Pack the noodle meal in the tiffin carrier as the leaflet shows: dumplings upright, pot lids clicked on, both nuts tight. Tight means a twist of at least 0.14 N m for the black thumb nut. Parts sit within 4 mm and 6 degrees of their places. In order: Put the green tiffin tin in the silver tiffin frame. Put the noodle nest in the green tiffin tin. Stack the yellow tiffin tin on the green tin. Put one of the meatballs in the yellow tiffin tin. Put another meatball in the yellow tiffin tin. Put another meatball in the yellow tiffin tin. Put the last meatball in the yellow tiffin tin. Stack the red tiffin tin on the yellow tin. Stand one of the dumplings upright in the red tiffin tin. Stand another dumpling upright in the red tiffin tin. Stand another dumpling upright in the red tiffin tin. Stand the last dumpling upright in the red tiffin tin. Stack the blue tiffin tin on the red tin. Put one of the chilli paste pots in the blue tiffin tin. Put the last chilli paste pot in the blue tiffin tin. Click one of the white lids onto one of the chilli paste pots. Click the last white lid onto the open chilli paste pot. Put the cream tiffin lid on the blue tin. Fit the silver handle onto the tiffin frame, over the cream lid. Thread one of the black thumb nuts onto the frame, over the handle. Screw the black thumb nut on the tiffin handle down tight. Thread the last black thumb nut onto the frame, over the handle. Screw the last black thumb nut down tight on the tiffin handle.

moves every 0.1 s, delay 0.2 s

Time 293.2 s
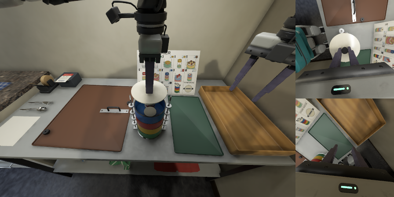C545 R580562317500600500560500420060e623520261 L498562321500600500503500600026e428498293 E500545

L499515501
L500506500
L500502500
hold
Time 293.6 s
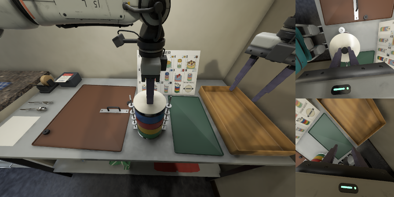C545 R580562317500600500560500420060e623520261 L498572320501600500502500600026e427503295 E500545

hold
hold
L500504499
L501507499
L501507500
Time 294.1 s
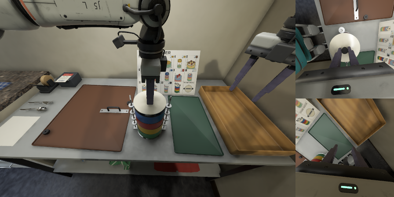C545 R580562317500600500560500420060e623520261 L498573320501600500502500600026e427503295 E500545

L500506500
hold
hold
L500501500500500500510
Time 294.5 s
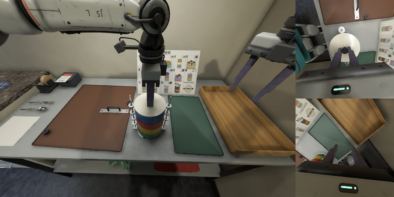C545 R580562317500600500560500420060e623520261 L498576320500600500503500600026e427504296 E500545

L500501500500500500507
hold
hold
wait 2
L500498500
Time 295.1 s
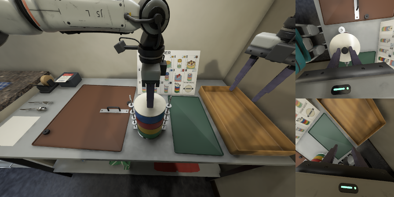C545 R580562317500600500560500420060e623520261 L498576320500600500503500600033e427504296 E500545

L500486500
L500475500
L500481500
hold
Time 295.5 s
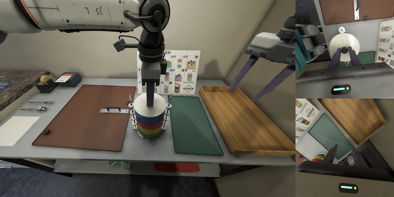C545 R580562317500600500560500420060e623520261 L498573320501600500503500600033e427503296 E500545

hold
hold
L492495512500500500492
L483492525e495499499
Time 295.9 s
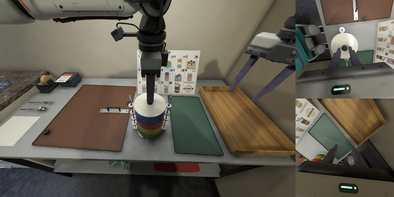C545 R580562317500600500560500420060e623520261 L498568320501600500503500600033e427502295 E500545

L472497532
L464506534
L461519528
L460530520
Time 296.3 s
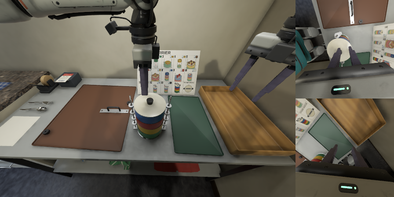C545 R580562317500600500560500420060e623520261 L491566329501600500503500600027e424502295 E500545

L461536514
L462537511
L462537510
L462538511
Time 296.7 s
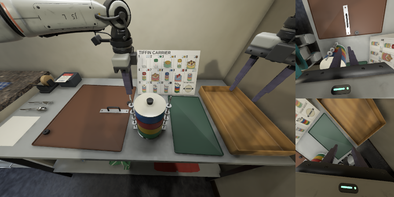C545 R580562317500600500560500420060e623520261 L473578339501600500503500600025e412510295 E500545

L462538511e479515495
L463537511e481516495
L468532509e484517496
L474526507e489513497
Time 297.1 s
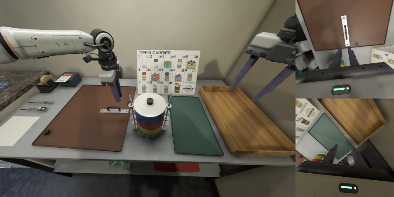C545 R581562317500600500560500420060e623520261 L456595344501600499503501600025e401518294 E500545

L482517505
L490509503
L496504502
L499502501
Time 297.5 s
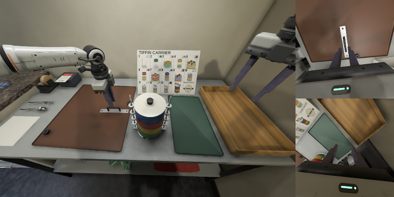C545 R581562317500600500560500420060e623520261 L444607347501600499503500600025e396524292 E500545

hold
hold
L500511500
L500521500
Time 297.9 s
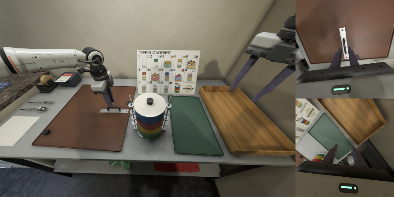C545 R580562317500600500560500420060e623520261 L443608348501600500503500600025e395525292 E500545

L500525500
L500522500
L500513500
hold
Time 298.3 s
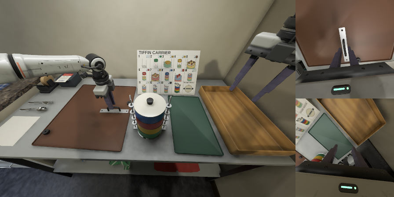C545 R580562317500600500560500420060e623520261 L443616348501600500503500600025e396529293 E500545

hold
L500500500500500500475
hold
hold
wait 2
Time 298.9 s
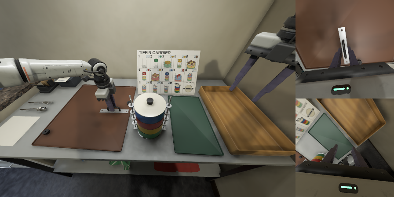C545 R580562317500600500560500420060e623520261 L443619348500600500503500600025e396530294 E500545

hold
L501497500
L503486499
L508472499
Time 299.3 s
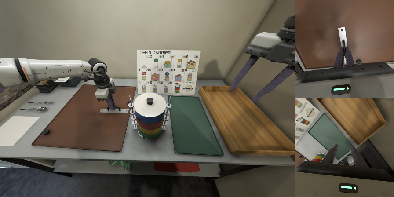C545 R580562317500600500560500420060e623520261 L443619348500600500503500600009e396530294 E500545

L516460497
L524453496
L527451495e515474502
L527452494
